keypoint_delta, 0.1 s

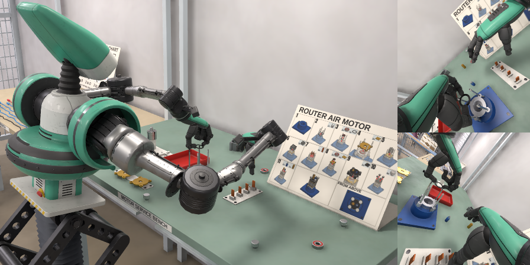R 161 603 1389, -10 94 32, -28 -33 90, 96, tips 15 -12 123, 21 106 124, 4 106 125, -13 107 122, -28 104 102. L 4 581 1438, 0 100 1, -78 0 -62, 13, tips 17 -26 106, 18 -64 108, 6 -44 66, -12 -99 121, -24 -81 106. Base. Camera 722, 0 34 94, 100 -1 0

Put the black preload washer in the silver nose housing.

R500500500t500500500i500500500m500500500r500500500l500500500 L499502501503500503498500496t499500500i501502499m500500500r500500500l500500500 B500500500
